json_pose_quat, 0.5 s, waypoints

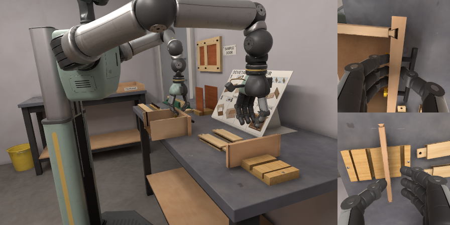R 643 -303 939, -3 8 -100, -35 93 8, 24, tips 0 -21 145, 23 20 147, 0 20 146, -23 20 147. L 410 132 885, -6 -2 -100, 95 29 -7, 12, tips 0 17 144, 23 -13 146, 0 -13 146, -23 -13 146. Base. Camera 419 -990 1141, -5 97 -22, 100 4 -7
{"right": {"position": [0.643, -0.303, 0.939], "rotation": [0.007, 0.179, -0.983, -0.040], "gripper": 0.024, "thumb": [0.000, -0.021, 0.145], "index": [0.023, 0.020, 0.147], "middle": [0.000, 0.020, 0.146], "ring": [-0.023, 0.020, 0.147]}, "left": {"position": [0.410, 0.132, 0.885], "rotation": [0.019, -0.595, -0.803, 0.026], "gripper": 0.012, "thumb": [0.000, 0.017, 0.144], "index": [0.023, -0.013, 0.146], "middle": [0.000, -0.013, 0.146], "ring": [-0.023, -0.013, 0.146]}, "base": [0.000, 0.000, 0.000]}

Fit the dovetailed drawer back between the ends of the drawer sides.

{"right": {"position": [0.643, -0.304, 0.936]}, "left": {"position": [0.408, 0.135, 0.885], "gripper": 0.000, "thumb": [0.000, -0.006, 0.133], "index": [0.023, 0.000, 0.140], "middle": [0.000, -0.001, 0.141], "ring": [-0.023, 0.001, 0.140]}, "base": [0.002, -0.002, -0.002]}
